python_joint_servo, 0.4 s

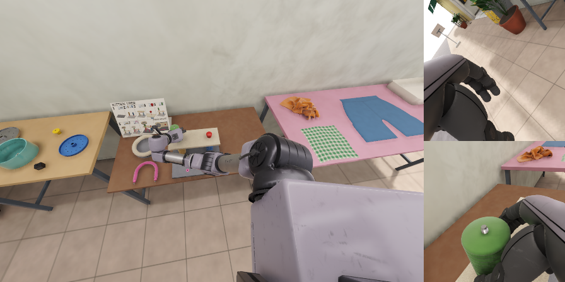R joints 23 18 56 -36 -92 161, 463 -610 968, 32 -61 -73, -88 -47 0, 59, tips 15 9 124, 24 83 126, 5 84 125, -12 43 56, -28 40 51. L joints -8 20 112 5 -58 5, 469 390 978, 15 19 -97, -99 4 -15, 54, tips 16 -12 124, 24 -81 126, 5 -81 125, -11 -40 66, -27 -37 59. Torso joints 600. Base. Head -84 56. Camera 168 -71 1701, 6 -56 -83, -99 -11 0
right.servo_j([0.394, 0.322, 0.974, -0.635, -1.599, 2.807])
right.gripper.move(0.059)
right.move_thumb(0.015, 0.009, 0.124)
right.move_index(0.024, 0.083, 0.126)
right.move_middle(0.005, 0.084, 0.125)
right.move_ring(-0.012, 0.043, 0.056)
right.move_little(-0.028, 0.040, 0.051)
left.servo_j([-0.139, 0.351, 1.956, 0.090, -1.018, 0.087])
left.gripper.move(0.054)
left.move_thumb(0.016, -0.012, 0.124)
left.move_index(0.024, -0.081, 0.126)
left.move_middle(0.005, -0.081, 0.125)
left.move_ring(-0.011, -0.040, 0.066)
left.move_little(-0.027, -0.037, 0.059)
torso.move(0.600)
base.move(0.000, 0.000, 0.000)
head.move(-1.464, 0.977)

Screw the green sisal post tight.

right.servo_j([0.373, 0.329, 1.008, -0.623, -1.588, 2.779])
right.gripper.move(0.080)
right.move_thumb(0.015, 0.000, 0.124)
right.move_index(0.025, 0.095, 0.126)
right.move_middle(0.005, 0.096, 0.125)
right.move_ring(-0.012, 0.040, 0.065)
right.move_little(-0.027, 0.038, 0.058)
left.move_thumb(0.015, -0.012, 0.124)
left.move_index(0.023, -0.081, 0.126)
left.move_ring(-0.012, -0.040, 0.066)
left.move_little(-0.027, -0.037, 0.060)
head.move(-1.462, 0.977)
